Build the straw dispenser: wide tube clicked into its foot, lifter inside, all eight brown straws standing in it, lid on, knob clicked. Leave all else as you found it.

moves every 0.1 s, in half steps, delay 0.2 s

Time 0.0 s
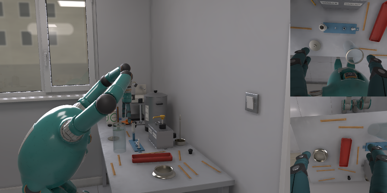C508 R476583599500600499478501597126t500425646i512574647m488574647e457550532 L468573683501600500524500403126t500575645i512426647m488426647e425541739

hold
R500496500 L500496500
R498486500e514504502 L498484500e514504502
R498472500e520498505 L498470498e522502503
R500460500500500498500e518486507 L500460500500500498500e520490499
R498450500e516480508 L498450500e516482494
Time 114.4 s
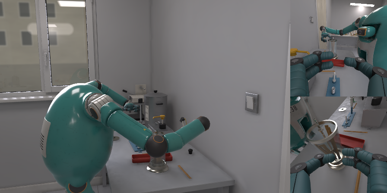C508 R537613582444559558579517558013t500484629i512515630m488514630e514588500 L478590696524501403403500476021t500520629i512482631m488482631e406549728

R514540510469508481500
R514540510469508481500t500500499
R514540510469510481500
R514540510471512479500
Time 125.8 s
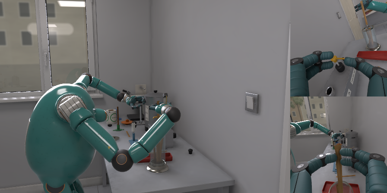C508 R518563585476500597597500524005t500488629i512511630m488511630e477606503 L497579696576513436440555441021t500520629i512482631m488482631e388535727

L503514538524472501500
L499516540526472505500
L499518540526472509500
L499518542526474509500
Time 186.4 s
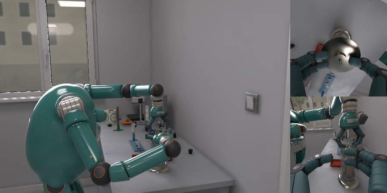C508 R514591552476500597597500524021t500480629i512518631m488518630e458614488 L520600590503600503417504444040t500529629i512472631m488472630e474550649

L500472500
L500480500
L500488500
hold
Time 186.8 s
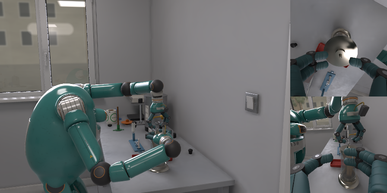C508 R514591552476500597597500524021t500480629i512518631m488518630e458614488 L520594590503600503417504444042t500530629i512471631m488471631e474547648

hold
hold
B500501497
B501503487
B503505472
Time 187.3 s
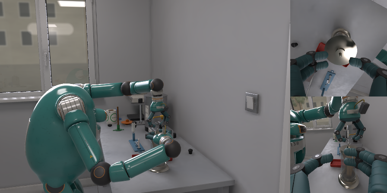C508 R514591552476500597597500524021t500480629i512518631m488518630e458614488 L520593590503600503417504444042t500530629i512471631m488471631e474546648

B505508458
B506510446
B507512437
B508513431
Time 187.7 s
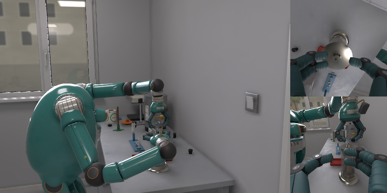C508 R511591544485500599599500515021t500480629i512518631m488518630e446614485 L520593581503600502412504452042t500530629i512471631m488471631e482546642

B508514428
B508514428
B508514430
B507512436
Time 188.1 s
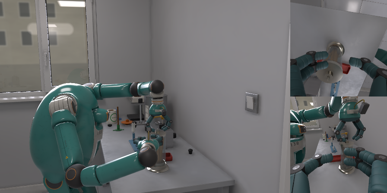C508 R502591528506500600600500494021t500480629i512518631m488518630e426614484 L518593563504600502404504472042t500530629i512471631m488471631e494546630

B506510446
B505508457
B503506470
B502503485
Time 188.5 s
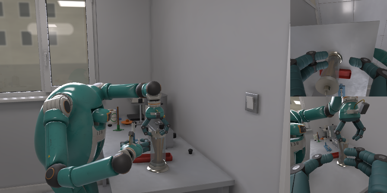C508 R491591515525500597597500475021t500480629i512518631m488518630e409614486 L513593547504600501401504490042t500530629i512471631m488471631e501546618

hold
hold
hold
hold
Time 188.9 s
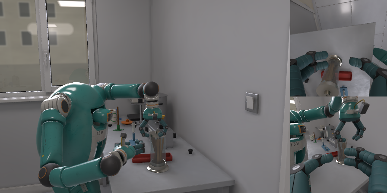C508 R488591513528500596596500472021t500480629i512518631m488518630e407614487 L512593543504600501400504494042t500530629i512471631m488471631e502546616

L502500502
L508500506500504500500
L518500513500510502500
L533500525500518504500
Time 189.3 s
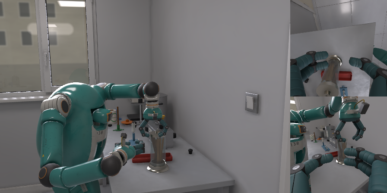C508 R488591513528500596596500472021t500480629i512518631m488518630e407614487 L512593544504600501400504494042t500530629i512471631m488471631e502546617

L547500535502526504500
L559504546502532504500
L566508554500536504500
L568512562500536504500
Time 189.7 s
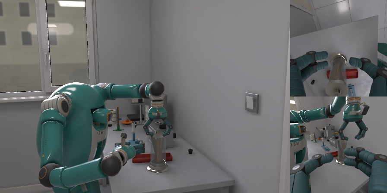C508 R488591513528500596596500472021t500480629i512518631m488518630e407614487 L519593548502600501400502507042t500530629i512471631m488471631e504547620

L568516566500536504500
L568522570500538504500
L566528574498538504500
L564532578498536504500e514512558
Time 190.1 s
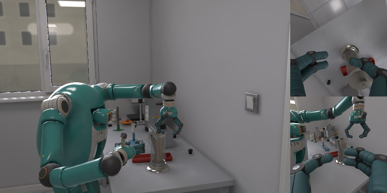C508 R488591513528500596596500472021t500480629i512518631m488518630e407614487 L533595561499600501406499533042t500530629i512471631m488471631e509549630

L560534580498536502500
L557536584498536502500
L553540584498534500500
L549542586498532500500
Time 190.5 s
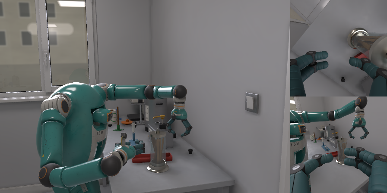C508 R488591513528500596596500472021t500480629i512518631m488518630e407614487 L547602578497600500418497557042t500530629i512471631m488471631e512552643

L545542585498530500500
L543544587498530500500
L539546587498530498500
L535550589500528498500e496516556
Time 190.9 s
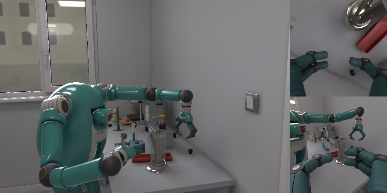C508 R488591513528500596596500472021t500480629i512518631m488518630e407614487 L558611597496600499434498575042t500530629i512471631m488471631e513557655

L531550589500526498500e494514552
L529552589500526498500e490518550
L527552587500526496500
L523558587500524496500
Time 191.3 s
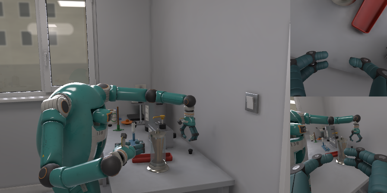C508 R488591513528500596596500472021t500480629i512518631m488518630e407614487 L566622616497600499452499588042t500530629i512471631m488471631e512561667

L519556583500522498500
L516552569500518498500
L512546552500514498500
L507536532500510498500
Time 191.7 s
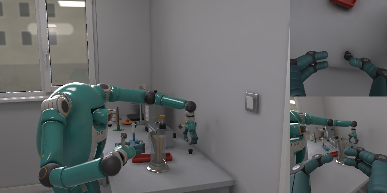C508 R488591513528500596596500472021t500480629i512518631m488518630e407614487 L571635637499600499470500595042t500530629i512471631m488471630e509568677

L504522516
L502510506
hold
hold
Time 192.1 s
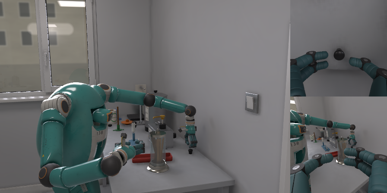C508 R488591513528500596596500472021t500480629i512518631m488518630e407614487 L573642643500600499476501597042t500530629i512471631m488471630e508570679

L500502500
L502508500
L506516500
L506522500
L504526500
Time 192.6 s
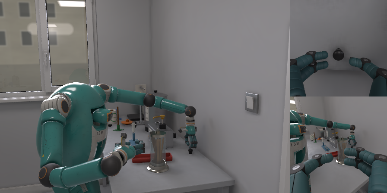C508 R488591513528500596596500472021t500480629i512518631m488518630e407614487 L573643643500600499476501597042t500530629i512471631m488471630e508571677

L502528500t500494500i500504500m500504500
L500524500t500493500i500505500m500505500
L500516500i500505500
L500508500i500505500m500505500
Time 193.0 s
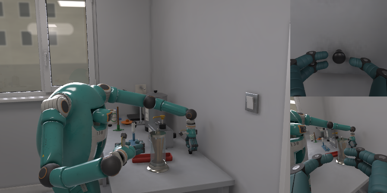C508 R488591513528500596596500472021t500480629i512518631m488518630e407614487 L574648643500600499475500597038t500528629i512472631m488473630e508574675

Li500505500m500505500
Lt500499500i500505500m500505500
Lt500498500i500505500m500505500
Lt500497500i500505500m500505500
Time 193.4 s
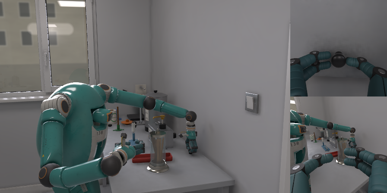C508 R488591513528500596596500472021t500480629i512518631m488518630e407614487 L574650643500600500476500597027t500523629i512478631m488478630e508575675

Lt500497500i500505500m500505500
Lt500501500i500501500m500501500
Lt500498498i500502499m500501499
Lt500495497i500504498m500503498
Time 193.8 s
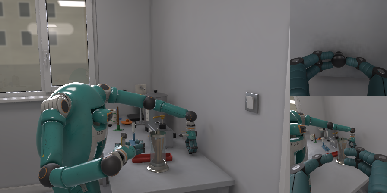C508 R488591513528500596596500472021t500480629i512518631m488518630e407614487 L574650643500600500476500597022t500522630i512482631m488483631e508575675

Lt500492496i500506497m500505497
hold
Lt500492497i500507497m500507498
hold
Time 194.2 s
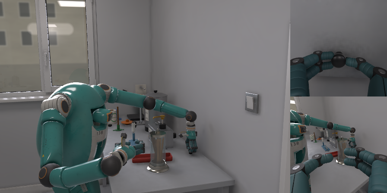C508 R488591513528500596596500472021t500480629i512518631m488518630e407614487 L574650643500600500476500597020t500521629i512483631m488483630e508575675

hold
hold
L500492500
L498482498
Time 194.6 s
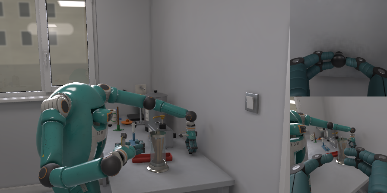C508 R488591513528500596596500472021t500480629i512518631m488518630e407614487 L574650643500600500476500597020t500520629i512483631m488484631e508575675

L492466490
L483452479e501470520
L469440465
L455432451
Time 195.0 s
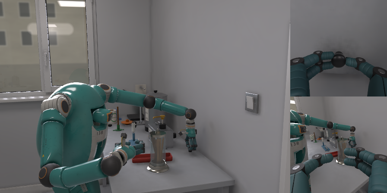C508 R488591513528500596596500472021t500480629i512518631m488518630e407614487 L572643641500600500476501597020t500520629i512483631m488484631e508571678

L448432442
L446432438
L444430436
L444430436
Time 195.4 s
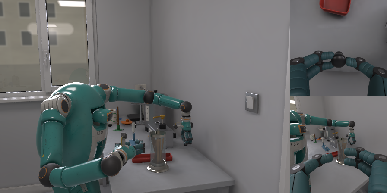C508 R488591513528500596596500472021t500480629i512518631m488518630e407614487 L562628629501600499475501597020t500520629i512483631m488484631e508564682

L444430436
L444430436e509466476
L444432436e511464472
L444430434
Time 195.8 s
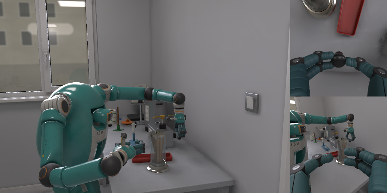C508 R488591513528500596596500472021t500480629i512518631m488518630e407614487 L549613615501600500475501597020t500520629i512483631m488484631e510558679

L444434436
L446428436
L450438442
L455446451
